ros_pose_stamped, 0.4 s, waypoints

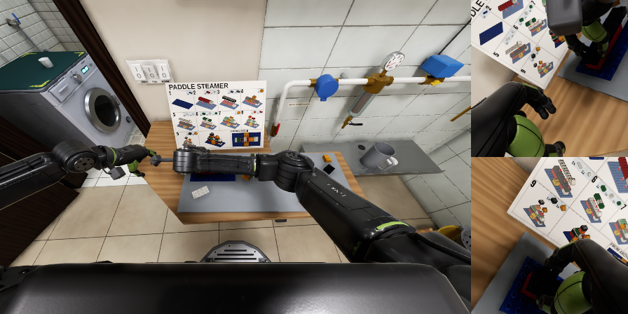R 451 155 52, 1 0 -100, 100 -2 1, 25, tips 15 26 124, 25 66 125, 7 66 124, -10 43 56, -22 42 51. L 409 332 102, 1 1 -100, -88 48 0, 42, tips 14 -18 124, 24 -75 125, 7 -75 125, -10 -41 66, -21 -40 60. Base. Head 0 54. Camera 95 3 608, 59 0 -81, 0 -100 0
right_pose: {position: {x: 0.4514, y: 0.1549, z: 0.0525}, orientation: {x: 0.714, y: 0.700, z: 0.005, w: 0.004}}
right_gripper: {position: 0.0253}
right_thumb: {thumb_x: 0.0146, thumb_y: 0.0256, thumb_z: 0.1240}
right_index: {index_x: 0.0249, index_y: 0.0656, index_z: 0.1252}
right_middle: {middle_x: 0.0072, middle_y: 0.0662, middle_z: 0.1239}
right_ring: {ring_x: -0.0100, ring_y: 0.0433, ring_z: 0.0557}
right_little: {little_x: -0.0217, little_y: 0.0417, little_z: 0.0510}
left_pose: {position: {x: 0.4090, y: 0.3318, z: 0.1022}, orientation: {x: -0.510, y: 0.860, z: 0.003, w: 0.008}}
left_gripper: {position: 0.0416}
left_thumb: {thumb_x: 0.0144, thumb_y: -0.0183, thumb_z: 0.1242}
left_index: {index_x: 0.0238, index_y: -0.0750, index_z: 0.1249}
left_middle: {middle_x: 0.0065, middle_y: -0.0746, middle_z: 0.1254}
left_ring: {ring_x: -0.0098, ring_y: -0.0406, ring_z: 0.0664}
left_little: {little_x: -0.0214, little_y: -0.0395, little_z: 0.0597}
base: {forward: 0.0000, left: 0.0000, turn_left: 0.000}
head: {pan: -0.001, tilt: 0.941}

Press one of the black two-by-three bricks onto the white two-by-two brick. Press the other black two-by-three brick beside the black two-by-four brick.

right_pose: {position: {x: 0.4507, y: 0.1551, z: 0.0579}, orientation: {x: 0.714, y: 0.701, z: 0.002, w: 0.003}}
right_gripper: {position: 0.0326}
right_thumb: {thumb_x: 0.0145, thumb_y: 0.0211, thumb_z: 0.1241}
right_index: {index_x: 0.0250, index_y: 0.0702, index_z: 0.1254}
right_middle: {middle_x: 0.0073, middle_y: 0.0708, middle_z: 0.1240}
right_ring: {ring_x: -0.0101, ring_y: 0.0436, ring_z: 0.0555}
right_little: {little_x: -0.0210, little_y: 0.0408, little_z: 0.0518}
left_pose: {position: {x: 0.4093, y: 0.3321, z: 0.1019}, orientation: {x: -0.510, y: 0.860, z: 0.003, w: 0.008}}
left_gripper: {position: 0.0420}
left_thumb: {thumb_x: 0.0144, thumb_y: -0.0176, thumb_z: 0.1242}
left_index: {index_x: 0.0237, index_y: -0.0750, index_z: 0.1249}
left_middle: {middle_x: 0.0065, middle_y: -0.0746, middle_z: 0.1255}
left_little: {little_x: -0.0212, little_y: -0.0395, little_z: 0.0598}
